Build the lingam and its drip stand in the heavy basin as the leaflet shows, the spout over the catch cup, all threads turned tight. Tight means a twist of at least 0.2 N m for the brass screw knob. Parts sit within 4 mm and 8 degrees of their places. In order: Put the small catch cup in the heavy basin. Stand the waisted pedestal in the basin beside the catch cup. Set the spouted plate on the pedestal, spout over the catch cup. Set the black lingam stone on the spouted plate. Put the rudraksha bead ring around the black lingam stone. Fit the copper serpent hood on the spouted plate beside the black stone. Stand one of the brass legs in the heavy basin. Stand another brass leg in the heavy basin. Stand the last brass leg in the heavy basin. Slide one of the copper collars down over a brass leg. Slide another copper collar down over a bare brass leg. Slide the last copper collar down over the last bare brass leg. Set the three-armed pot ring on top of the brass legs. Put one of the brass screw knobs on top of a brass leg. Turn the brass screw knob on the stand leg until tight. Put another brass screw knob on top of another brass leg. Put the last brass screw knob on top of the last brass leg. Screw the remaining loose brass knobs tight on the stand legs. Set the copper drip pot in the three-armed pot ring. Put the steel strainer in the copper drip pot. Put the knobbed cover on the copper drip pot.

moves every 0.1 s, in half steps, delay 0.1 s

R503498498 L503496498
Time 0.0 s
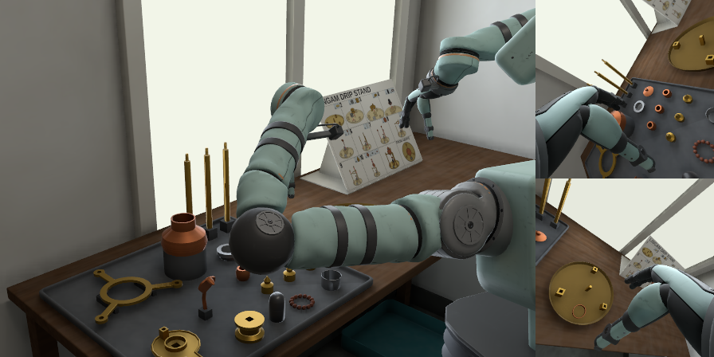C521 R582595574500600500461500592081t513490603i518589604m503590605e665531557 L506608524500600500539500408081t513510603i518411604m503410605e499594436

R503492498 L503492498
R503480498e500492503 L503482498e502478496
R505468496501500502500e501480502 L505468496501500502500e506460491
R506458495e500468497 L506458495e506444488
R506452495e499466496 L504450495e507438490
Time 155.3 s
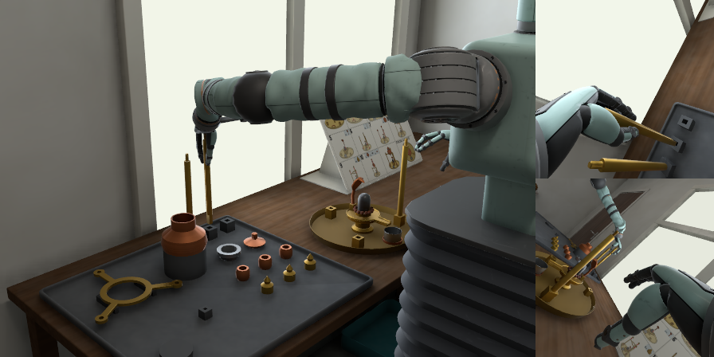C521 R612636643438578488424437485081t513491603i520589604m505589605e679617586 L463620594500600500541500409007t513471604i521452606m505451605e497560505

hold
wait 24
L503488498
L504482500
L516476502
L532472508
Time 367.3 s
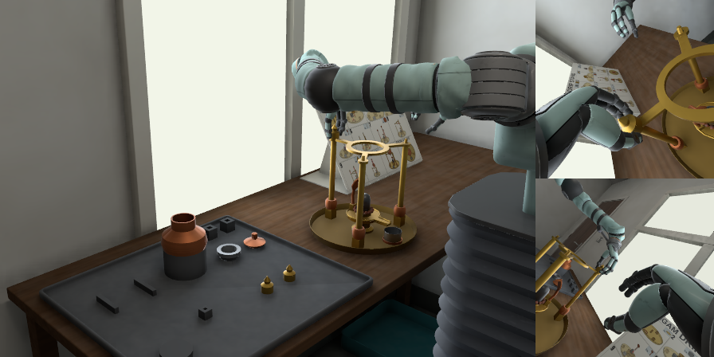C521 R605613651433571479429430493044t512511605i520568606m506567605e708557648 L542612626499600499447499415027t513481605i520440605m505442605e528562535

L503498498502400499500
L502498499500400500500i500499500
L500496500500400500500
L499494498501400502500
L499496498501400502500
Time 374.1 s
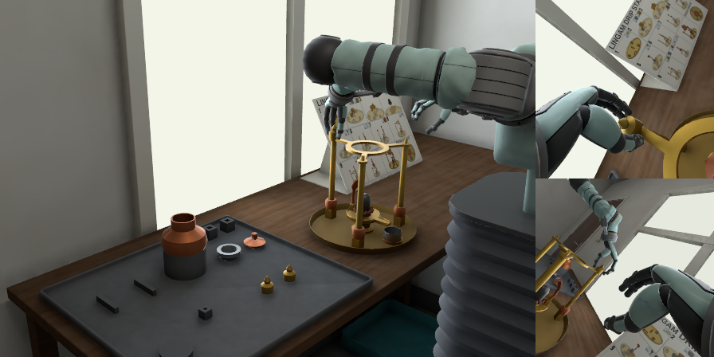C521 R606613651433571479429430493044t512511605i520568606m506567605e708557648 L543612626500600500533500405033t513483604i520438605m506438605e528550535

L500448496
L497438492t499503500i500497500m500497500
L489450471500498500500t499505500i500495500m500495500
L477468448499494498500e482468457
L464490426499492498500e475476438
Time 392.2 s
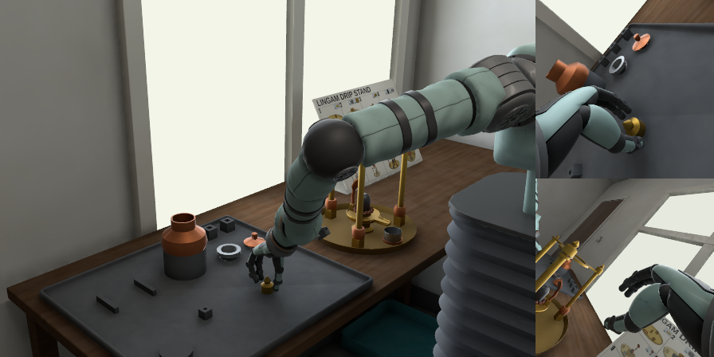C521 R605613651433571479428430493044t512511605i520568606m506567605e708557648 L500667532501600500572500430036t512484605i520436605m506436605e525571464

Lt500494499i500505500m500505500
Lt500494500i500505500m500505500
Lt500500499i500505500m500505500
Li500505500m500505500
Lt500497500i499501500m500501500
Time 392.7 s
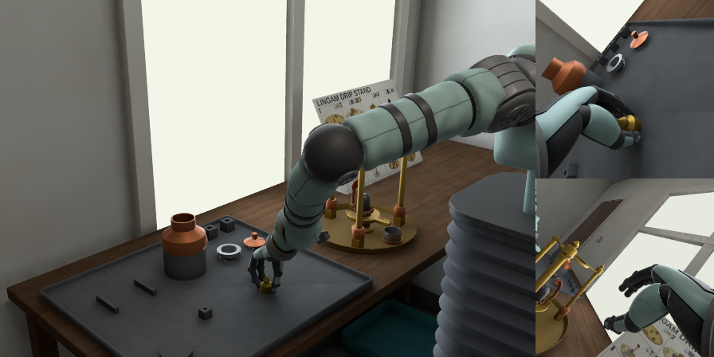C521 R605613651433571479429430493044t512511605i520568606m506567605e708557648 L500669532500600500572500430023t512478605i521443605m506443605e525572464

Lt501490498i499501499m500501499
Lt502484496i499503498m500503498
Lt502485496i499506499m499505498
Li499507498m499507497
Lt501488497
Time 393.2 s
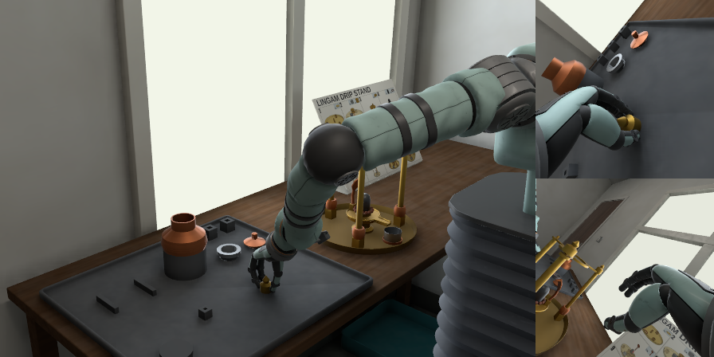C521 R605613651433571479429430493044t512511605i520568606m506567605e708557648 L500669532500600500572500430020t513476604i520444605m506443605e525572464

hold
L502496499t500492498i500504499m500504499
L502482499
L500466500
L501446502i499504499
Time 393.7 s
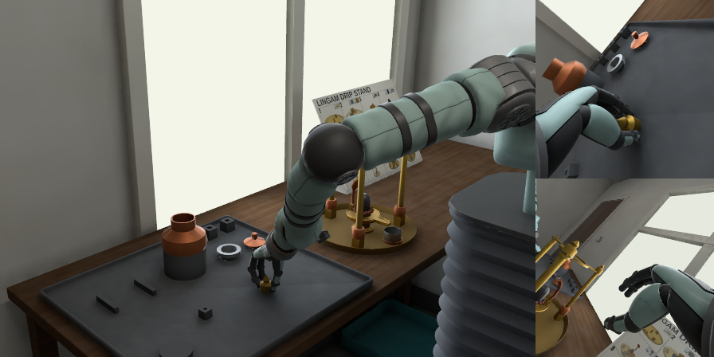C521 R605613651433571479428430493044t512511605i520568606m506567605e708557648 L500667532500600500572500430020t512476604i520444605m505443605e525571464

L502428503
L502414511500502500500t501489497i499505499m500506498
L502404518t501488497i499506499e498434497
L502398522500504500500m500507498e498430501
L500396526500506500500e505440497
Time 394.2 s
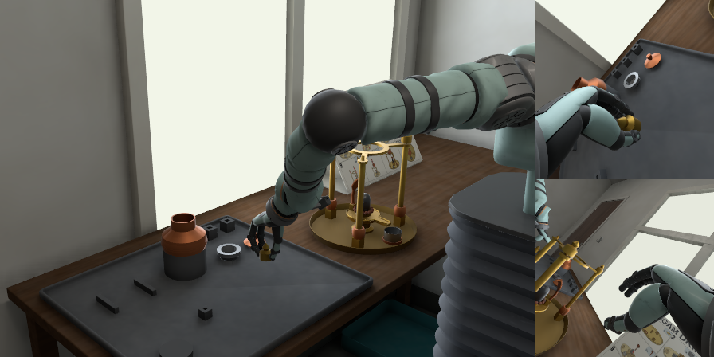C521 R605613651433571479429430493044t512511605i520568606m506567605e708557648 L500648534500600500571500430020t512476604i520444605m505443605e525557461

L501398528i499506498e507448496
L503396527499504498500
L504398528499506498500
L508402531500506500500
L522408538500506500500
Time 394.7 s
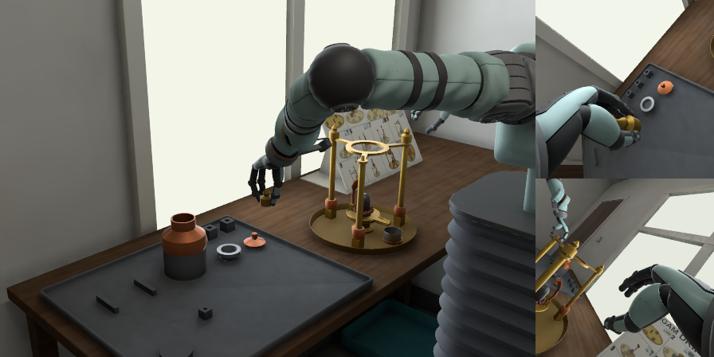C521 R605613651433571479429430493044t512511605i520568606m506567605e708557648 L500620542500600500568500427019t512476604i520445605m505444605e527542460

L540420548500506500500
L561446554500506500500
L576470556500504500500
L584486558502504499500
L588496556502506499500e476504567
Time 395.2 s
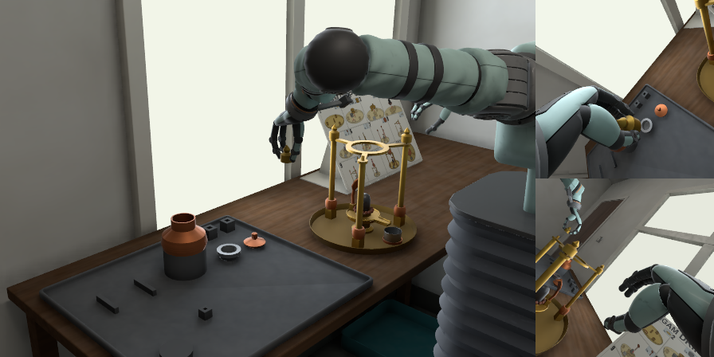C521 R605613651433571479429430493044t512511605i520568606m506567605e708557648 L513603555500600500564500423019t512476604i520445605m505444605e524538466

L588500556500506500500e475508576
L587502554500504500500e477512583
L586500552502504499500
L582502550499504498500
L573500544500504500500
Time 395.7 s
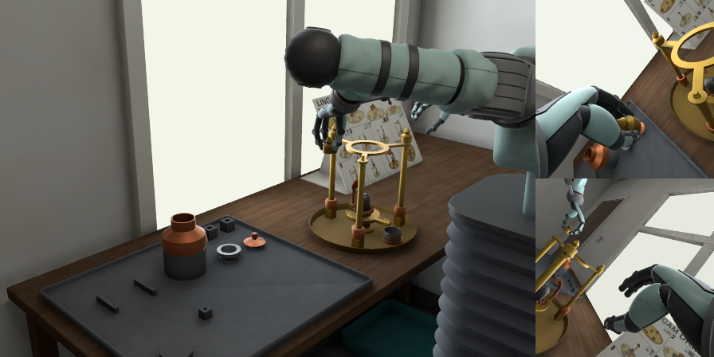C521 R605614651433571479428431493044t512511605i520568606m506567605e708557648 L537603571500600500561500421019t512476604i520445605m505444605e518540487

L563504536502504499500
L551512527
L537518521
L526516514
L517510508
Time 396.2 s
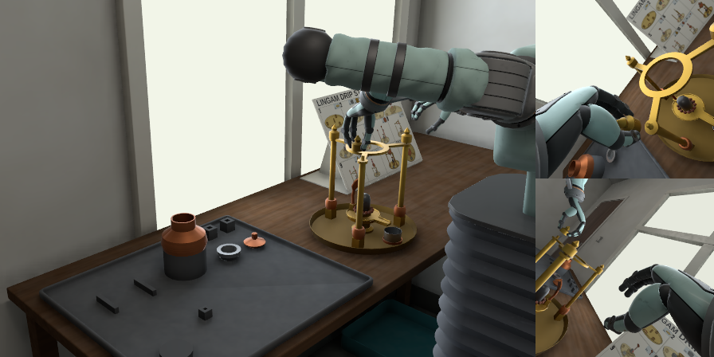C521 R606613651433571479429430493044t512511605i520568606m506567605e708557648 L553606581500600500559500419019t512476604i520445605m505444605e518543508

L508504502
hold
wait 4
L500498496
hold
hold
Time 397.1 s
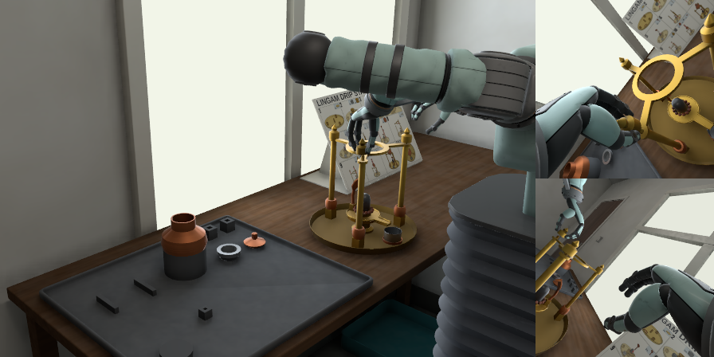C521 R606613651433571479429430493044t512511605i520568606m506567605e708557648 L555608583501600500559500419019t512476604i520445605m505444605e519545511

hold
L501498494
L501500494
L502502496
L501504497
L501504497t500487496m500507497
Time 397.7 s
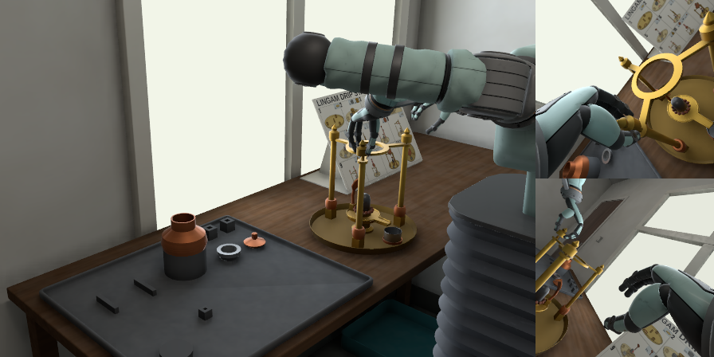C521 R606613651433571479429430493044t512511605i520568606m506567605e708557648 L555609582501600500559500419019t512476604i520445605m505444605e519545511

L501504497
hold
hold
hold
hold
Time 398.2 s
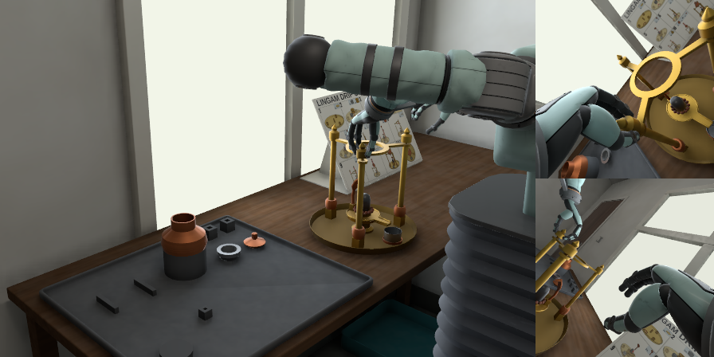C521 R606613651433571479429430493044t512511605i520568606m506567605e708557648 L555610582501600500559500419019t511476604i520445605m505444605e518546511

hold
hold
hold
hold
R501496497500498500500 L501498497
R498496494502494499500 L501502497t502488497i500504499
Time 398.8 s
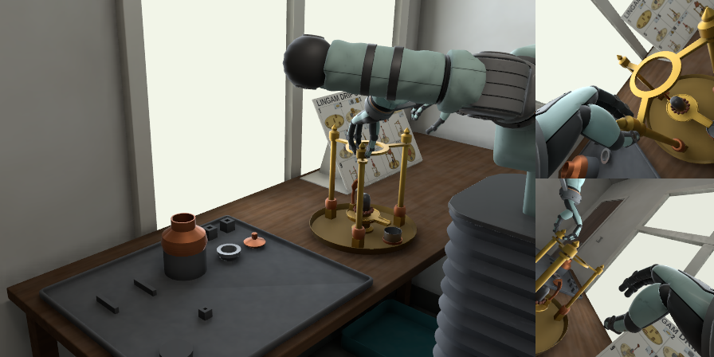C521 R606613651433571479429430493044t512511605i520568606m506567605e708557648 L555610582501600500559500419019t511476604i520445605m505444605e518546511

R496494490505492497500 L501504497500504500500
R494492487507486496500 L501502497500530500500
R492488484508480495500 L500498496500558500500
R490486480513474494500 L498500494500580500500e492498436
R489486479515470493500 L498500494499596498500
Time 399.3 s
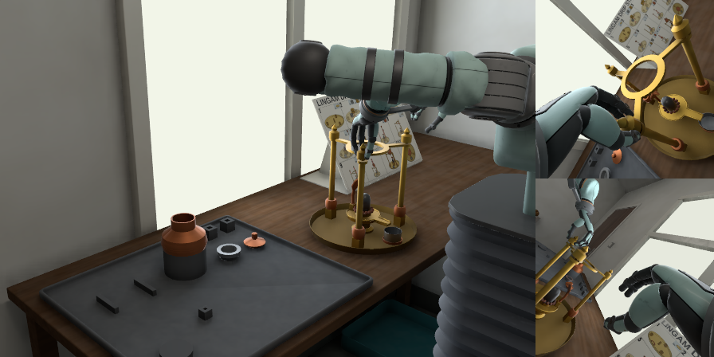C521 R604612648439575475428434479044t512511605i520568606m506567605e705555649 L555611582500600499532499405019t512476604i520445605m505444605e517548505

R487486480512470492500 L497500495499598498500
R487488480512472492500 L496500498502592499500t500490497i499504499m500505498
R489486479512472492500 L497500499503582498500t500496499i500502500m500503499
R489486479513470491500 L497498499502572499500t500501500i500501500m500500501
R488486477513470491500 L499498498502530499500t500501500i500499500m500499500
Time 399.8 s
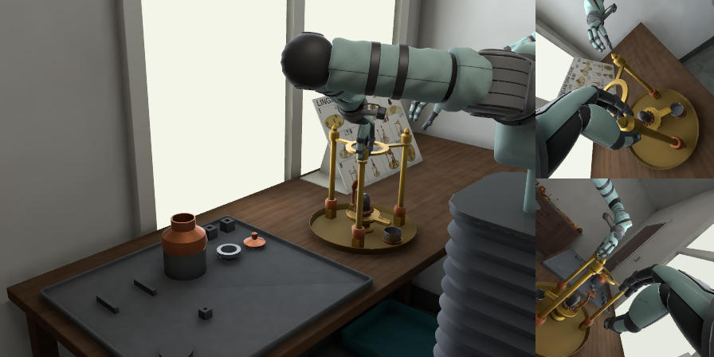C521 R602610643452582469434443452044t512511605i520568606m506567605e697551652 L555611582499600499450499413020t513477604i521445605m505444605e517544498

R487484475513470491500 L501500497501474497500t499501500i500498500m500498500
R489484476513470491500 L502498496500438500500t499502500i500497500m500497500
R490486478512472492500 L505496497500422500500t500504500i500496500m500496500e500504496
R492488479512472492500 L503496498500414500500t500503500
R489486479513470491500 L500496500501408502500t500503500
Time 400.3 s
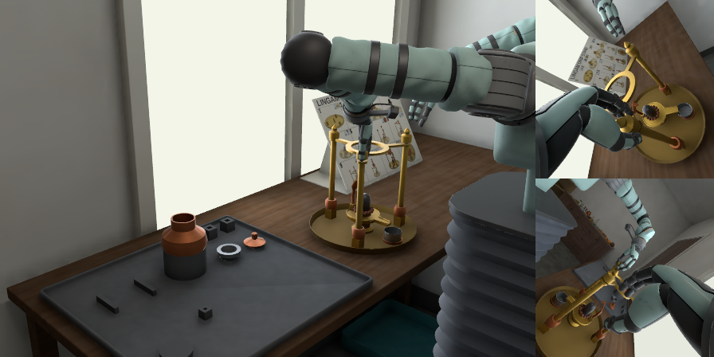C521 R599607637467589468447455428044t512511605i520568606m506567605e687546654 L555612582501600498487498401028t512481604i521441605m505440605e517543498

R488486477515470493500 L501496502501404502500
R487486475515470493500 L501496502501402502500
R488486477513470491500 L502496499501402502500i499499500e517486589
R489486476513470491500 L502496499499402503500
R492488479510474494500 L502496499498416504500
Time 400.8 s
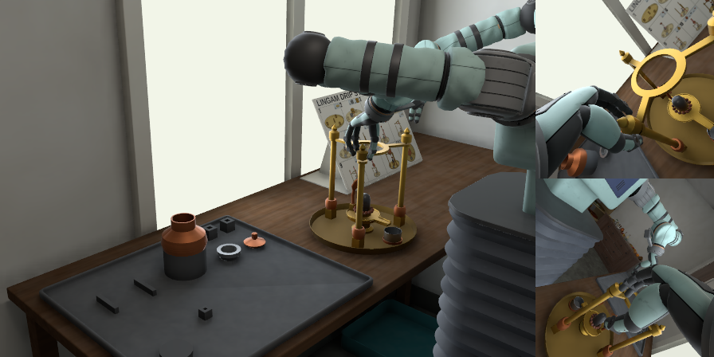C521 R596604632483595473468469411044t512511605i520568606m506567605e675542655 L555612582502600500571499429031t512483604i520439605m506439605e519545513

R496490486507482496500 L501494497498446504500
R498494489505490497500 L502496496499468503500
R498494489503492498500 L502498496498476501500
R496494490503494498500 L501498497498478501500e518476529
R497494492504494500500 L505498497497478499500e537442540
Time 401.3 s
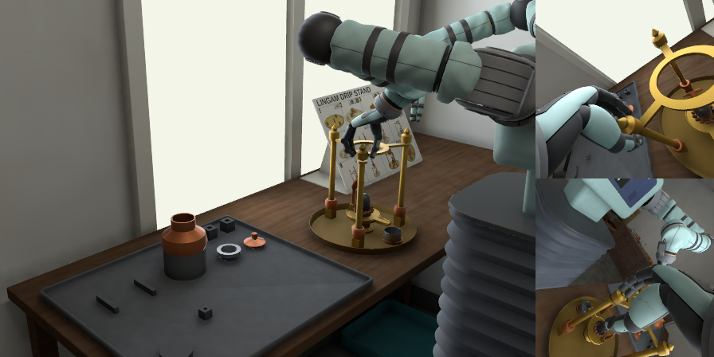C521 R594603629490597477480475405044t512511605i520568606m506567605e668540654 L555611582500600500594500465032t512483604i520439605m506439605e525539528

R497494492504492500500 L511502498497478499500e594364568
R499496491503492498500 L505500497497476499500e652330581
R500494493503490498500 L494488499501470502500e672360568
R498492485506484498500 L494486499501454502500e651420555
R492492479510478496500 L496490498500450500500e603470539
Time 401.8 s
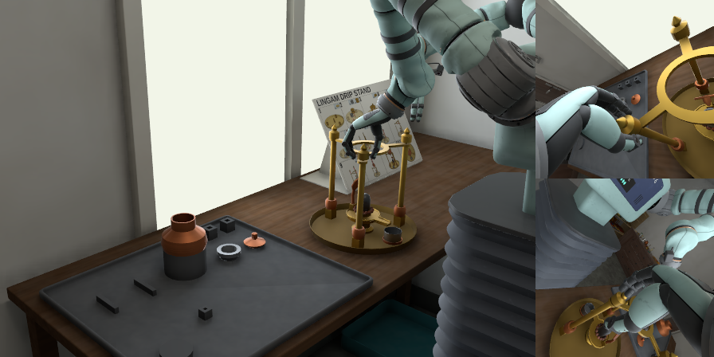C521 R594602627494598480488479403044t512511605i520568606m506567605e664538653 L555612582500600500600500491032t512483604i520438605m506439605e555507545

R486494478511476495500 L498496497500470500500
R486494478510478496500
R487494480509478499500
R492496479509476499500
R493498478510474501500
